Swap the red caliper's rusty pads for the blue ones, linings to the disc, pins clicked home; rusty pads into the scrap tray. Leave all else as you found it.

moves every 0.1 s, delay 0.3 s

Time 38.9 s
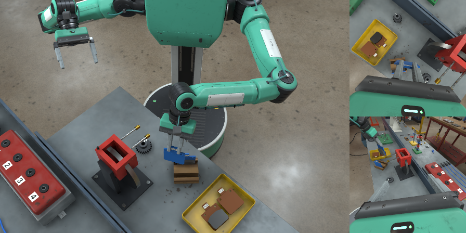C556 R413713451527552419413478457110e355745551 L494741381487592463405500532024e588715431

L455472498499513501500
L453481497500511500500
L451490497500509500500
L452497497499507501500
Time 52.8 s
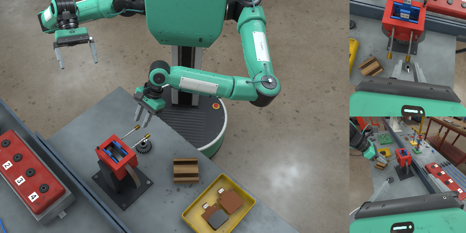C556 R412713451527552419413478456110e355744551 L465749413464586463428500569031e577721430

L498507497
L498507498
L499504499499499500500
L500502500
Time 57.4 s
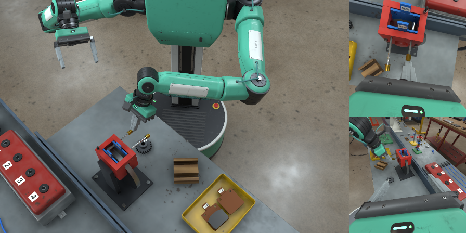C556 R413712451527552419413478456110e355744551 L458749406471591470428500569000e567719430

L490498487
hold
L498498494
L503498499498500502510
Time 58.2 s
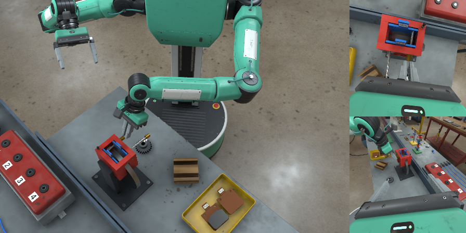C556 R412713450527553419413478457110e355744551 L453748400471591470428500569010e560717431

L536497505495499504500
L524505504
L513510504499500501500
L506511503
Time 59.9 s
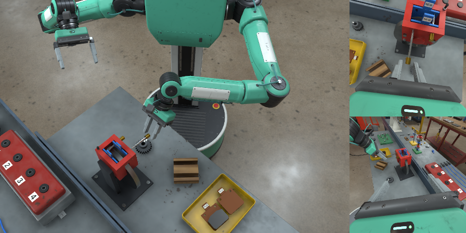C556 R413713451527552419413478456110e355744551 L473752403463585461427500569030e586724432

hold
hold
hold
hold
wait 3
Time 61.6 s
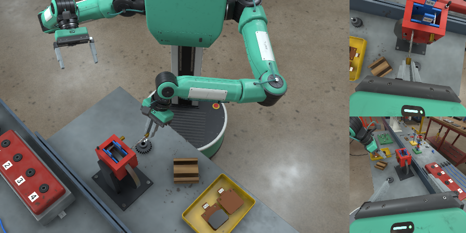C556 R413713451527552419413478457110e355744551 L473750402469590468428500569013e583721431

L491499490
L494499493
L496499495500500500510
L498499497500500500507
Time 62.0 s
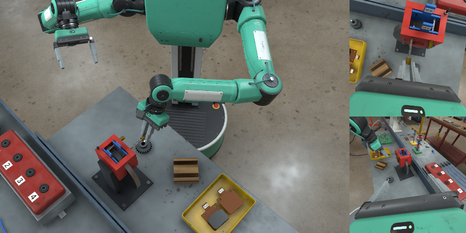C556 R413713451527552419413478457110e355744551 L470749399471591469428500569013e578719430

hold
L501499501499500501500
L502498502
L505498504
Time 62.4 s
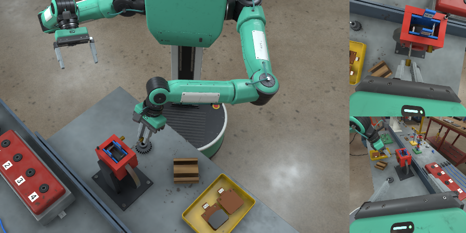C556 R412713451527552419413478457110e355744551 L468749397472591470428500569020e575719430

L507498507
L508499509
L509498510
L507498508
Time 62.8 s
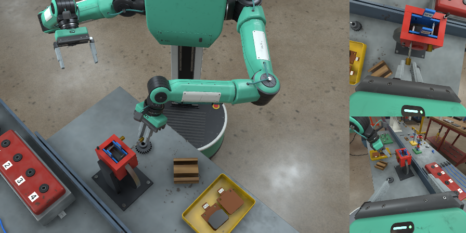C556 R413713451527552419413478456110e355744551 L469749397471591469428500569020e576719430

L505499505
hold
hold
L501499501500500500480
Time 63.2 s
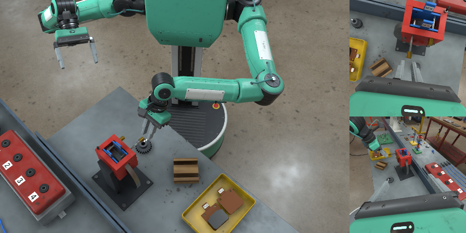C556 R413712451527552419413478456110e355744551 L472749401471590469428500569020e579719430

hold
hold
hold
L500499500
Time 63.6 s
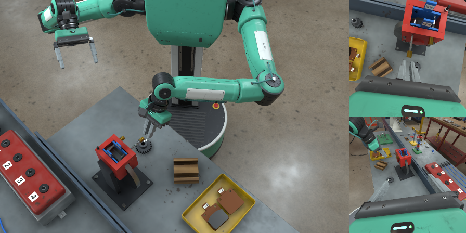C556 R413713451527552419413478456110e355744551 L472749401471591469428500569011e580719430

L498499497
L495499494
L492499492
L490499489
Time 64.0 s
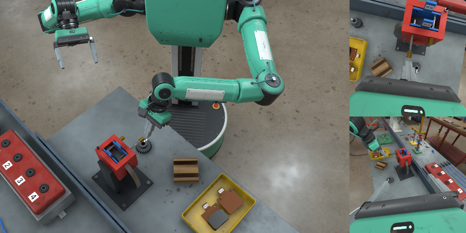C556 R413713451527552419413478456110e355744551 L472749400471591469428500569000e580719430

L486498483
L481499477
L480500478
L483500481
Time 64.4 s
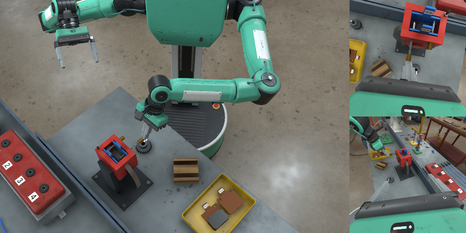C556 R413712451527552419413478456110e355744551 L469749398472591470428500569000e576719430

L488499486
L492498490
hold
hold
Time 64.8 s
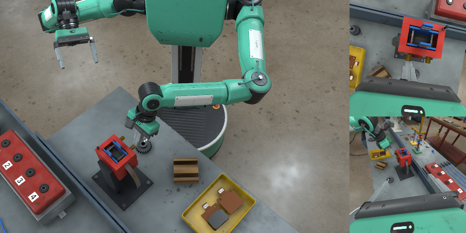C556 R413712451527552419413478457110e355744551 L462749391472592471428500569000e568717430

hold
hold
L497498497
L501495502497500503521
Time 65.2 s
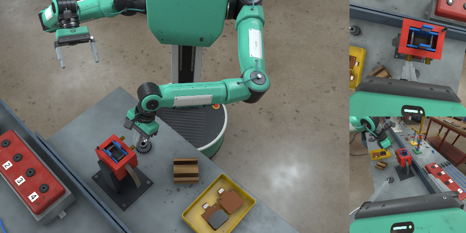C556 R413712451527552419413478456110e355744551 L462749391473592471428500569000e566717430

L505486509498500502500
L508473517499500501540
L509459522499500501540
L506452521499500501540
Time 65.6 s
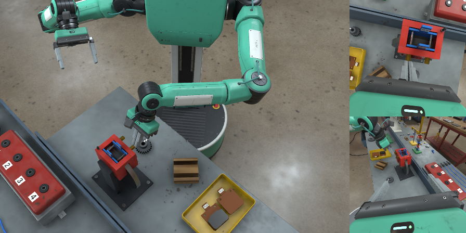C556 R412713450527553419413478457110e355744551 L462748391472591470428500569012e568717430

L503453519500500500538
L501459517500500500529
L501471511
L501480507
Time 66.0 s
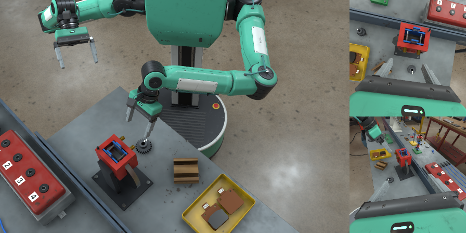C556 R413712451527552419413478457110e355744551 L465730399471590469428500569091e571709430

L502491504
hold
L501499501
hold
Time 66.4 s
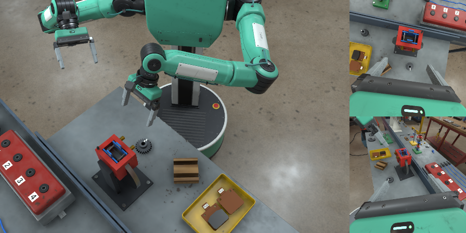C556 R413713451527552419413478457110e355744551 L465720403471590469427500569110e570702430

hold
hold
hold
hold
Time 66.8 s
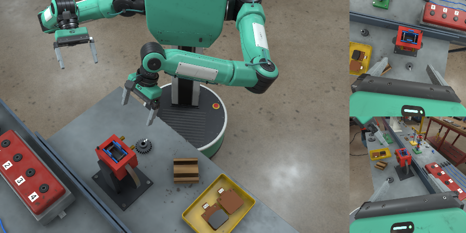C556 R413713451527552419413478456110e355744551 L465719404471591469427500569110e570701430

hold
hold
hold
hold
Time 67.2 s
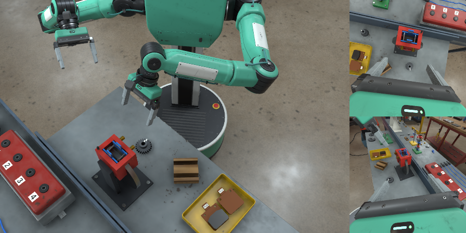C556 R413713451527552419413478456110e355744551 L465719404471591469428500569110e570701430

done
